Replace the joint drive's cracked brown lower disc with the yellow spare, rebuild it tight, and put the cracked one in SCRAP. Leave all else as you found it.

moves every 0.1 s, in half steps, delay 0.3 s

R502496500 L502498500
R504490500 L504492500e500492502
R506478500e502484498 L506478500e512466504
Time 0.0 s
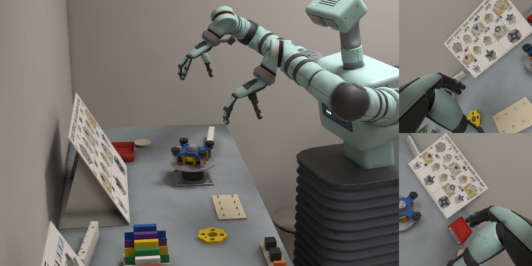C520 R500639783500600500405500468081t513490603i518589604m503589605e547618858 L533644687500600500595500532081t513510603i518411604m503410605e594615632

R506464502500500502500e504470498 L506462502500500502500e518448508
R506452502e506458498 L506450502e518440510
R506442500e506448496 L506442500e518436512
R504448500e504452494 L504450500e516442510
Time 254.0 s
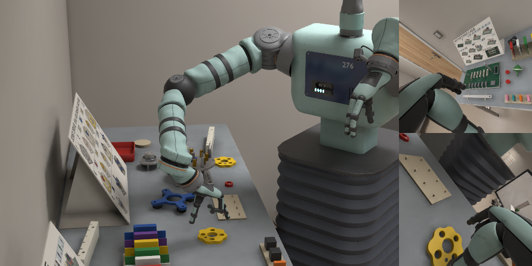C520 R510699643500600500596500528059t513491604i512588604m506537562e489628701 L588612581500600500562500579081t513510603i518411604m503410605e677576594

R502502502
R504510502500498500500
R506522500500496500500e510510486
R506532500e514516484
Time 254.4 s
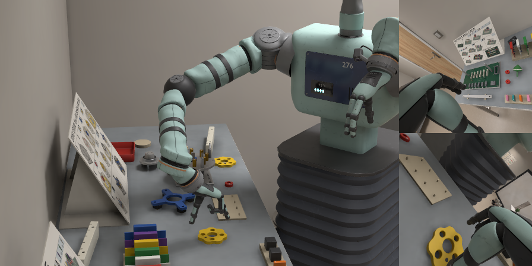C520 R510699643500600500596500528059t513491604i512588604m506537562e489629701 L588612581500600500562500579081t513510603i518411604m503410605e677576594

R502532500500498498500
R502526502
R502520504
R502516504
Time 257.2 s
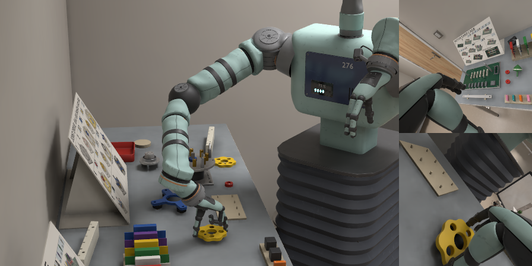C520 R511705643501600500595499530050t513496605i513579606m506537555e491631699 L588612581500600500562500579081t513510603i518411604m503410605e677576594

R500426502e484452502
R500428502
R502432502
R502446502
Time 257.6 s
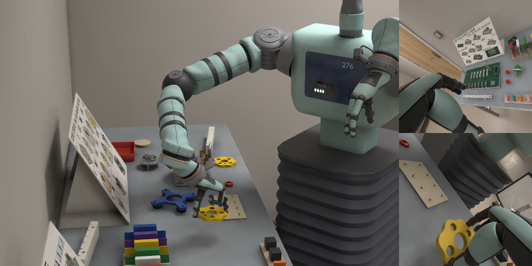C520 R511688643501600500595499530050t513496605i513579606m506537553e487621702 L588612581500600500562500579081t513510603i518411604m503410605e677576594

R500464502
R500480502
hold
Rt501508502i499492501m500501499
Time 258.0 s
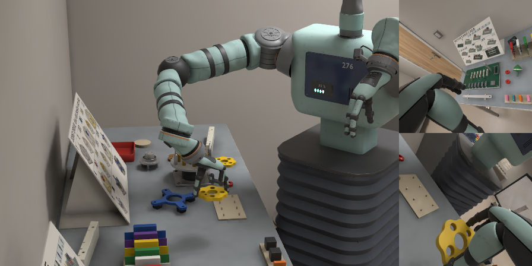C520 R511677643501600500595499530050t513496605i513579606m506537553e485615703 L588612581500600500562500579081t513510603i518411604m503410605e677576594

hold
hold
hold
B500500498
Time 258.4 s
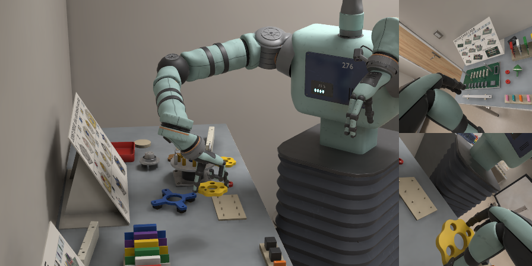C520 R511676643501600501595499530050t513495605i512579606m506537553e485614703 L588612581500600500562500579081t513510603i518411604m503410605e677576594

B500502490
B500504479
B500505468
B500506457
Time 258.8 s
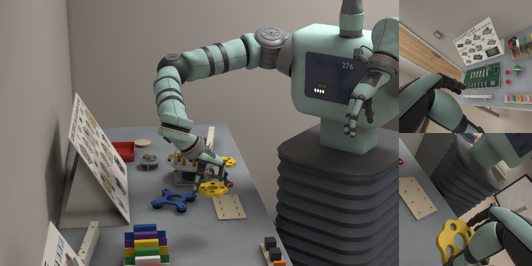C520 R511676644501600501595499530050t513496605i512579606m506538552e485614704 L587612581500600500562500578081t513510603i518411604m503410605e676576593

Rt499507501i501491501 B501508448
B501509440
B501510433
B501511428
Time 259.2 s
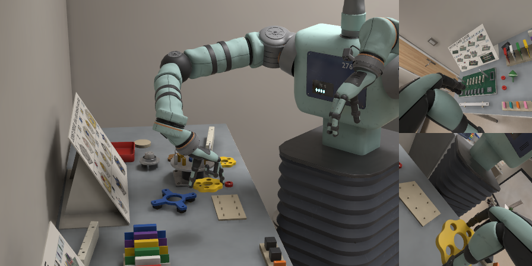C520 R507676653501600500598499519050t513496605i512579606m506538552e488614718 L575612583499600500571500571081t513510603i518411604m503410605e663576583

B501512425
B501512423
B501512423
B501511426
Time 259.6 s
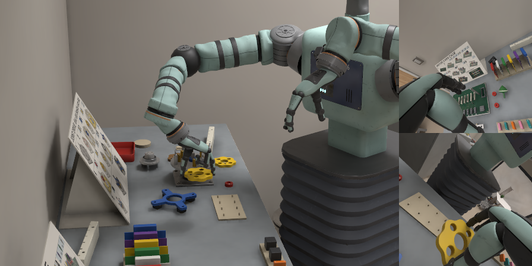C520 R501676672501600500600499498050t513495605i512579606m506538552e497614740 L554612589500600500584500555081t513510603i518411604m503410605e639576571

B501511429
B500510434
B500509441
B501508449
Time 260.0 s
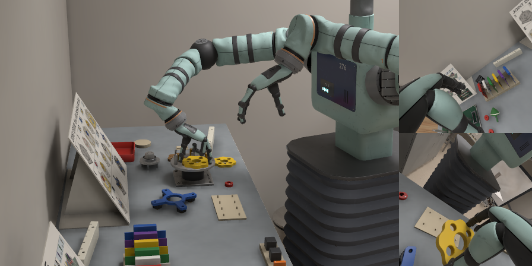C520 R501676696501600500596499473050t513495605i512579606m506538552e512614761 L530612602500600500595500531081t513510603i518411604m503410605e611576563

B501507458
B500505468
B500503479
B500501490
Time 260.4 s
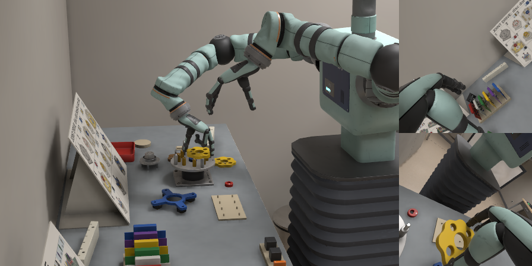C520 R504676711501600500591499458050t513495605i512579606m506538552e525614773 L518612614500600500599500516081t513510603i518411604m503410605e591576562

hold
hold
hold
hold
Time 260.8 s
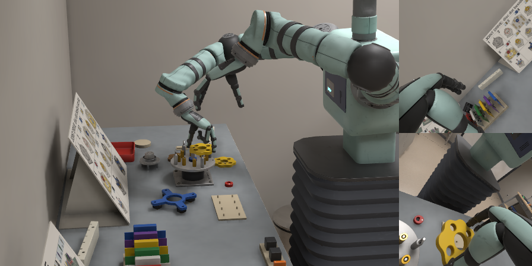C520 R505676715501600500589499454050t513495605i512579606m506538552e528614776 L515612617500600500599500512081t513510603i518411604m503410605e587576563

R500498510500514500500
R496498520500530500500
R493500534500552500500
R489500546500570500500
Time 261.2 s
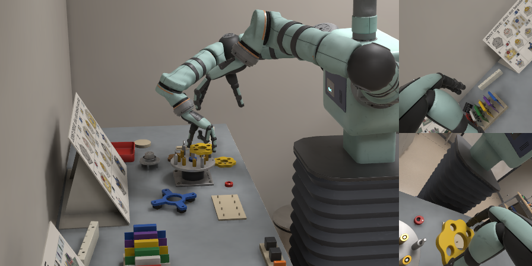C520 R505676715501600500588499453050t512495605i512579606m506538552e529614777 L515612617500600500599500512081t513510603i518411604m503410605e587576563

R487500554498580500500
R485500558498586502500e554482577
R485500558500588500500
R487502556500588500500
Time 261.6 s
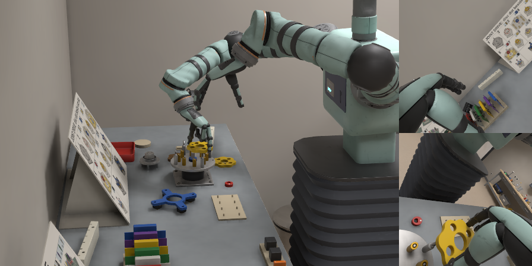C520 R502677723501600500560499420050t512495605i512579606m506538552e537614791 L515612617500600500599500512081t513510603i518411604m503410605e587576563

R487502552498584502500
R487504546498574502500
R495520528500544500500
R500534508500514500500
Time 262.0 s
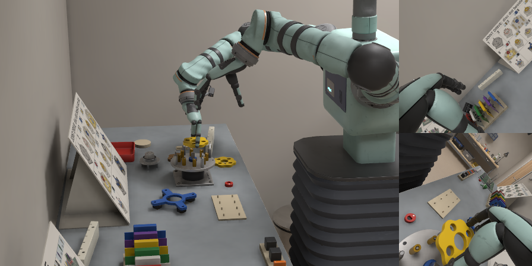C520 R499678735500600499497499400050t512495605i512579606m506538552e550608805 L515612617500600500599500512081t513510603i518411604m503410605e587576563

R500536500
R500528500e494514494
R504514500e496506496
Rt501508502i501493501e498500498
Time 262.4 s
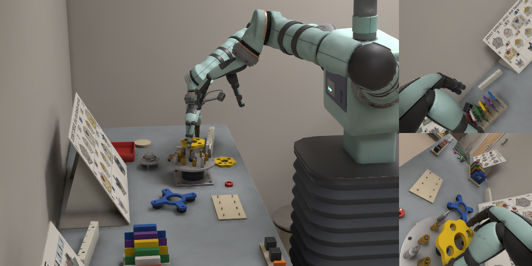C520 R498683740500600499470499405050t512495605i512579606m506538552e552609807 L515612617500600500599500512081t513510603i518411604m503410605e586576563

hold
hold
R502504500500504500500
R502512498500506500500
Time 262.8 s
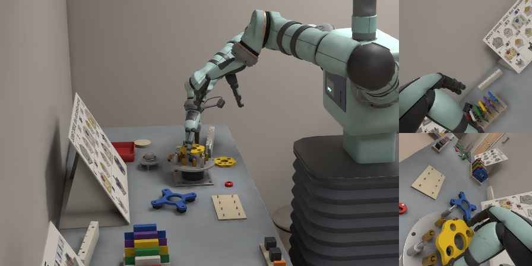C520 R498686740500600499470499405051t513495605i513579606m506538552e551610806 L515612617500600500599500512081t513510603i518411604m503410605e587576563

R502516498
R502518500
R502520500
R502518500
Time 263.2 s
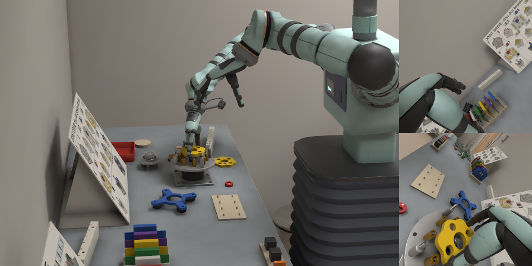C520 R498689740500600499468499405050t513496605i513579606m506538552e551611806 L515612617500600500599500512081t513510603i518411604m503410605e587576563

R502514500
R502508498
R502502500
hold
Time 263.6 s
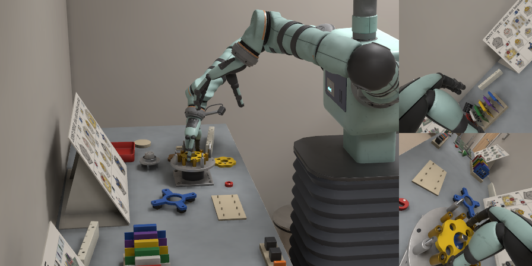C520 R498693740500600499468499405050t513496605i513579606m506538552e551614805 L515612617500600500599500512081t513510603i518411604m503410605e587576563

R502498500
hold
hold
hold
hold
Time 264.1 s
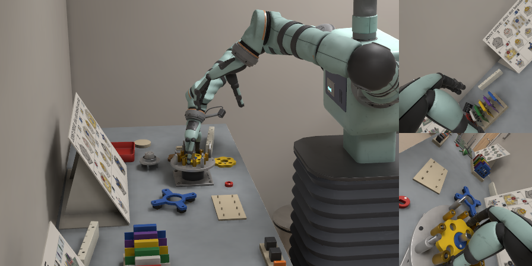C520 R498695740500600499468499405051t513496605i513580606m506538552e551614805 L515612617500600500599500512081t513510603i518411604m503410605e587576563

R502498500
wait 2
Rt500504501i500496501
Rt500499500i500499500
Ri500501500
Rt500499500i500501500
Rt500498499i500502500
Ri500502500
hold
Rt500499500i500503499m500499504
Ri500503499m500498506
Ri500503499m500499507
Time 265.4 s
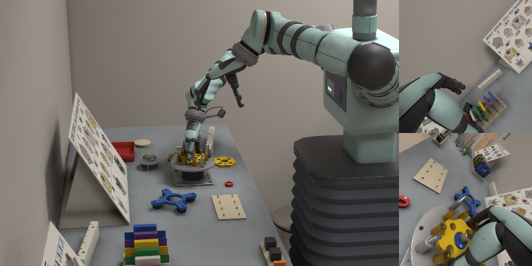C520 R498695740500600499468499405055t513493604i513583606m506538552e551615805 L515612617500600500599500512081t513510603i518411604m503410605e587576563

Rm500500505
Ri500501500m500501504
Rt500499500i500501500
hold
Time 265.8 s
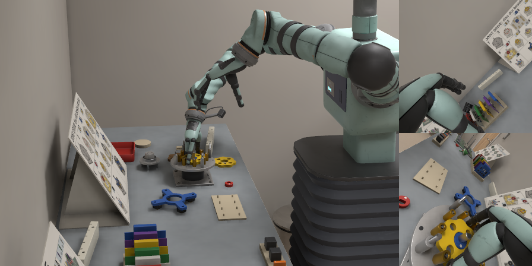C520 R498695740500600499468499405057t513492604i513586605m506536559e551615805 L515612617500600500599500512081t513510603i518411604m503410605e587576563

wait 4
R502492500
R502482500
R502470500
R502458500
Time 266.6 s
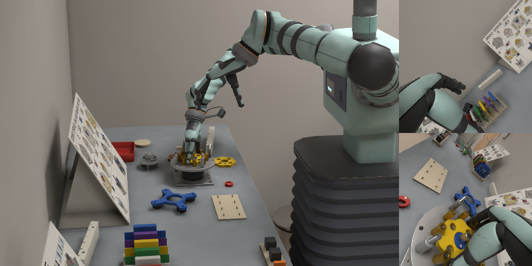C520 R498695740500600499468499405059t513491604i513587604m506537562e551614805 L515612617500600500599500512081t513510603i518411604m503410605e587576563

R502450500502500500500
R504450498
R502458500
R502470500
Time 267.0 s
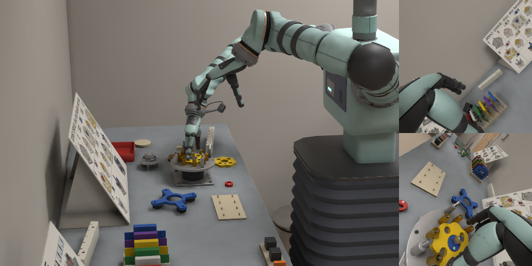C520 R498688741499600499468499405059t513491604i513587604m506537562e552609806 L515612617500600500599500512081t513510603i518411604m503410605e587576563

R502482500
hold
hold
hold
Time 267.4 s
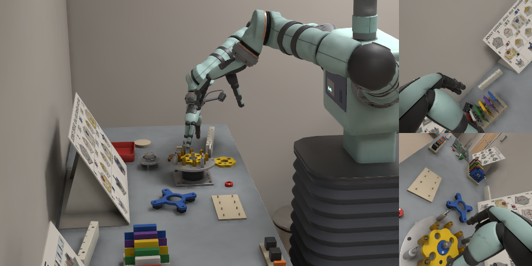C520 R498680740499600500468500405059t513491604i513587604m506537562e553606807 L515612617500600500599500512081t513510603i518411604m503410605e587576563

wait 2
Rt500499500i500501500
R502496500
Ri500502499
hold
Rt500499500
hold
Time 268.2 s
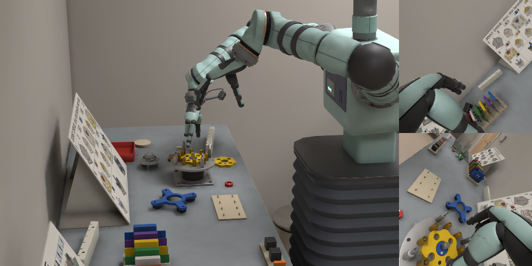C520 R498680740500600500468500405059t513490603i513587605m506537562e553606807 L515612617500600500599500512081t513510603i518411604m503410605e587576563

Ri500503499
R502492502t500505501i500494499
R498486508t500509500i500488492
R493486526t500511495i500487490
R485490548502502500500t500513489i500490488e510492508
R480496567t500512487i500497494e510496508
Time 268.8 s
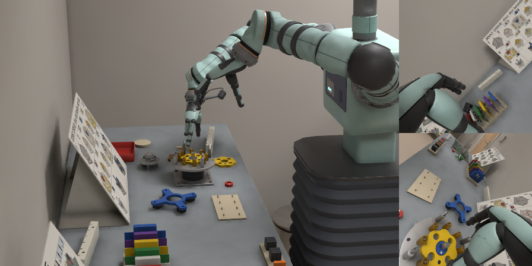C520 R497678742500600500468500405047t513496604i513575601m506537562e553605808 L515612617500600500599500512081t513510603i518411604m503410605e587576563

R474498581t500505492i500497496e514504510
R472506587500502500500t499503496e512512508
R472518587t500507500i501492497e504518502
R476538577t500501499i499500500
